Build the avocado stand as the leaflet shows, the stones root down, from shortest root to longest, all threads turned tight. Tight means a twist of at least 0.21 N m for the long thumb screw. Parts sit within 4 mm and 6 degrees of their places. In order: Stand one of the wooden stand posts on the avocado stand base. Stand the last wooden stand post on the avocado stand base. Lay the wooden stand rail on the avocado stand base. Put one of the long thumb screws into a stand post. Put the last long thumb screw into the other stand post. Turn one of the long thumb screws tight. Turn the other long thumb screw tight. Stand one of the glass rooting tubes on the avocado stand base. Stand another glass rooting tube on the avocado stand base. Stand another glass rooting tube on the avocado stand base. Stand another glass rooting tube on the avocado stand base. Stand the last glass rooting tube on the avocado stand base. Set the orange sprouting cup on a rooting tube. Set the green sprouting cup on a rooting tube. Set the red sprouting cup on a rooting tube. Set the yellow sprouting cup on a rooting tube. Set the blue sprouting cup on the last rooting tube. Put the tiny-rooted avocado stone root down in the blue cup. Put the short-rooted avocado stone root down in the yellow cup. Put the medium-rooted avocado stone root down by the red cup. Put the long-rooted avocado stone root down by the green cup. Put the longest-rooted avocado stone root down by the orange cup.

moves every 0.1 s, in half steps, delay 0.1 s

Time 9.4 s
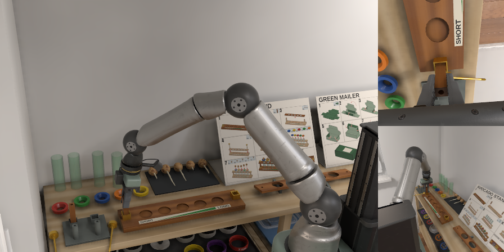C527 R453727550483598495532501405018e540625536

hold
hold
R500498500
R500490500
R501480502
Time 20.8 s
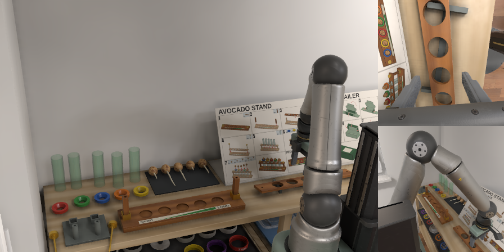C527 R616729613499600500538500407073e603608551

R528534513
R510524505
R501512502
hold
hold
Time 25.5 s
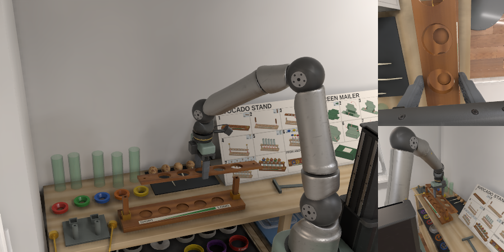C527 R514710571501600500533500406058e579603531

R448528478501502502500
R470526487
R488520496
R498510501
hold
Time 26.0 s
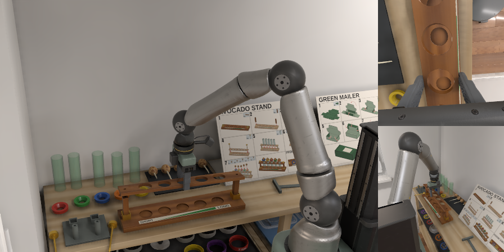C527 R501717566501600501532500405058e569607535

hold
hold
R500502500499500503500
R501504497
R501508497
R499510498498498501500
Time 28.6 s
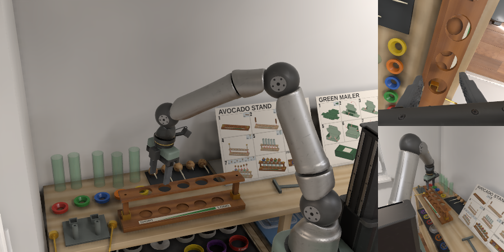C527 R476707558487599502571510430054e563610535

R410498468503466509494e452530521
R408502467503464509500e450534522
R408506467504464511493e447538517
R407508465504466511500e445540511
R408510467504466511495e442544510
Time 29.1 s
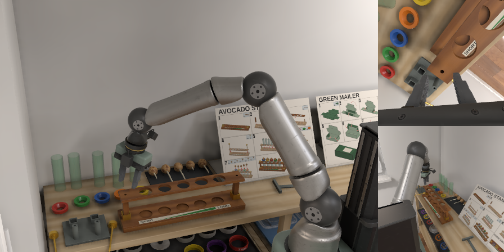C527 R453707550479598500587518455041e552617540

R408514467503466509500e439550509
R410516468503466509500e439556507
R410520468504464511500
R414524467504464511500
R416530468504466511500
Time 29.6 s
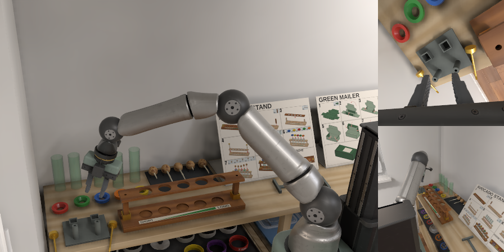C527 R426712540471595494595528490036e531636542

R422536471504466511500
R427542473503466509500
R436548476503466509500
R446554479504466511500
R458554483503468509500
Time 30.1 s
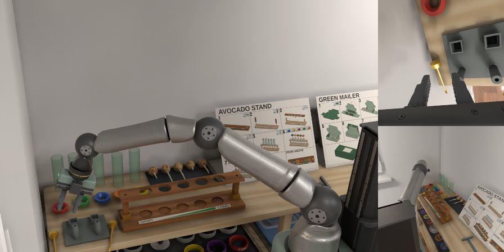C527 R408723533466593488591536520036e519654540

R470554487503474508500
R480546492502482506500
R488530496501490504500
R492516496
R497506499
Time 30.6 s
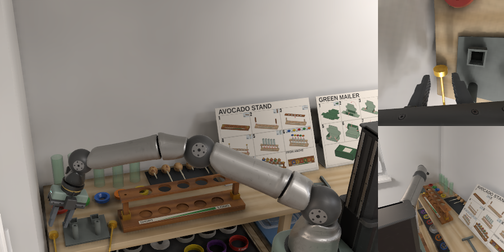C527 R402735530464592483584540537036e512669538

hold
hold
hold
R495510498
R490522495
R487532494501502502500
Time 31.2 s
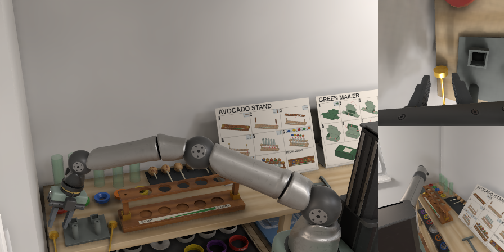C527 R401737530464592483584540537036e511671537

R487534494
R490524495
R494516496
hold
hold
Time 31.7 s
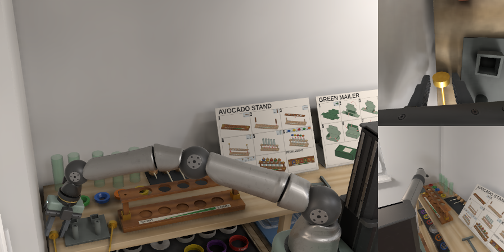C527 R398743529463591484584540536036e510676535

hold
R498500501500500500464
hold
R500500500
hold
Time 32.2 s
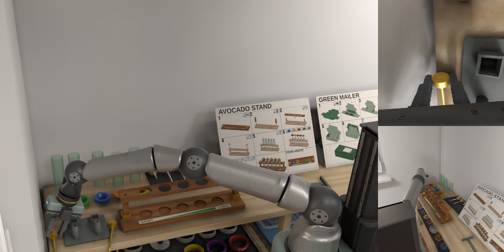C527 R398743529463591484584540536029e509677535

R503494501
R503484501504500501500
R504468505512500504500
R511452507522500507500
R522440513529502509500
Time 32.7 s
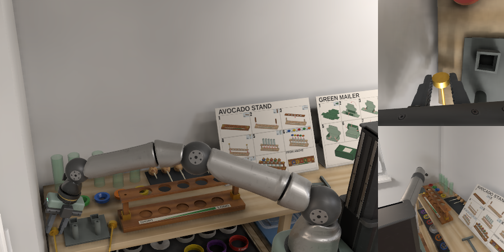C527 R399738529461592490583540539029e510672535

R531436516533502509500
R541438519536502511500
R549438523536502511500
R553436524536502511500
R555436523536502511500e553414453
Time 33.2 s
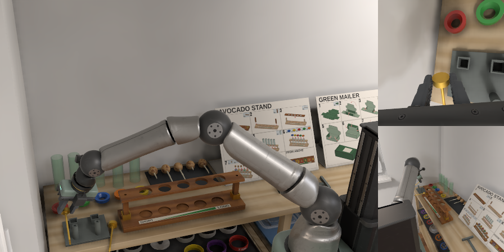C527 R411719535451584522580533550029e524638526

R557436522535502509500
R559438523535502509500
R561440523536502511500
R563442522536504511500
R563442522536504511500
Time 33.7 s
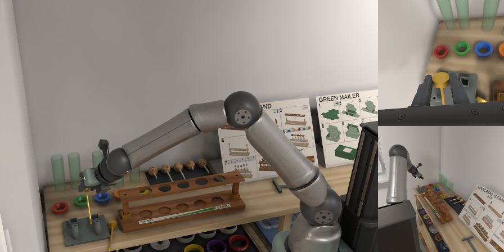C527 R428702542444567549578523558029e540620511

R563444522536502511500
R561448523536502511500
R561452521536504511500
R558456520538504510500
R555462518538502510500
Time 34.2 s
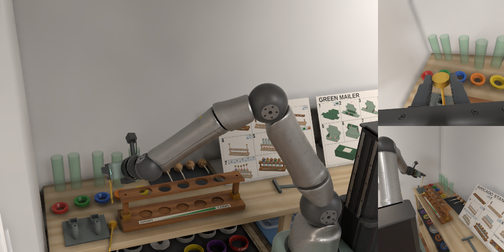C527 R445688548440540569578510562029e553611502

R546476516533502509500
R534492511529502511500
R519504506524502506500
R510512503514500504500
R503510501
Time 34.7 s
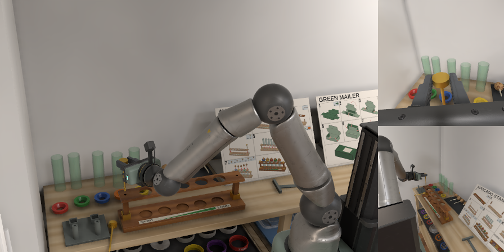C527 R453686550438518577578500563029e553611500

R500506500
hold
hold
R500502500
R500506500501500502500
R502510499
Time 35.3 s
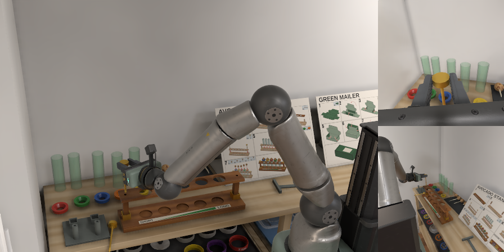C527 R453688550438517576578500563029e552612499

R502512499
R500510500
R500508500
hold
hold
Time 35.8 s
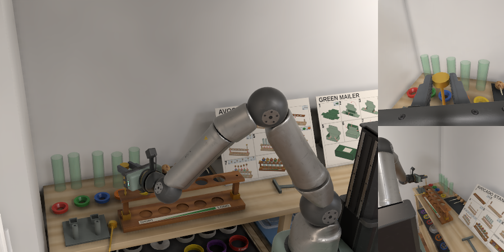C527 R454690550438517577578500563029e551613499

hold
R500502500
R498504501
R498508501
R498510501
R500508500
R500504500
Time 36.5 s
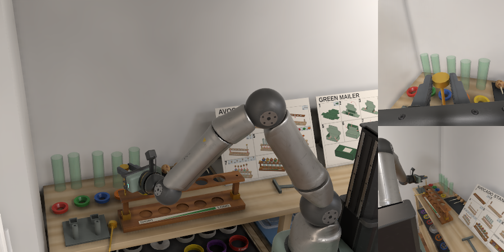C527 R453692550438517577578500563029e549614499

R500502500e496502506
Re498502507
hold
hold
R500508500
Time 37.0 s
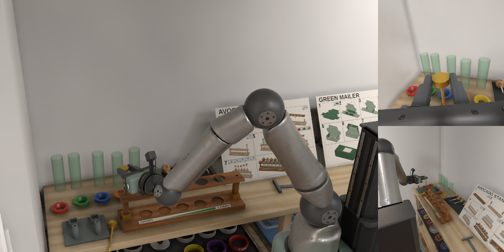C527 R453693550438517577578500563029e549614500

R500518500
R500534500
R500554500497500499500
R499568498
R501576497
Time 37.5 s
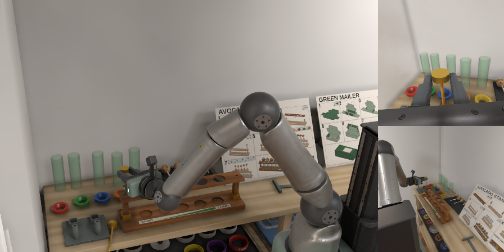C527 R453697550438514577578502563027e543619498

R498556501
R500540500
R500530500
R500520500
R502514499
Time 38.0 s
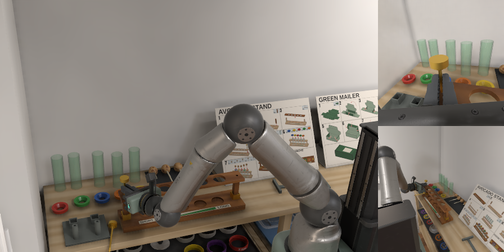C527 R453712550438517577578501563005e536625497

R500510500
hold
hold
hold
R500500500500500500535
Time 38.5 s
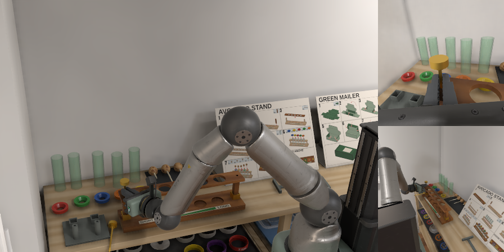C527 R453713550438517577578501563005e535625497

hold
hold
hold
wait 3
R502498499
R504494494
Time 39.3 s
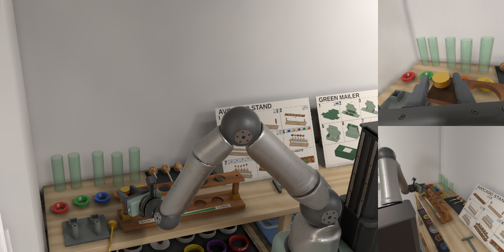C527 R453713550438517577578501563040e535625497

R509486488
R513478478496502499500
R519474470489504498500
R521480463479506495500
R517494458470508494497
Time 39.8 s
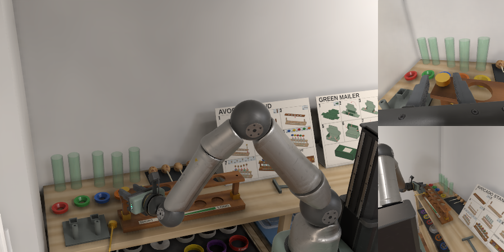C527 R457708545440522577579504561040e541620496

R511506458466510493500
R505514460466510493492
R501520466466510493500
R495526468465510491492
R489530474465510491500
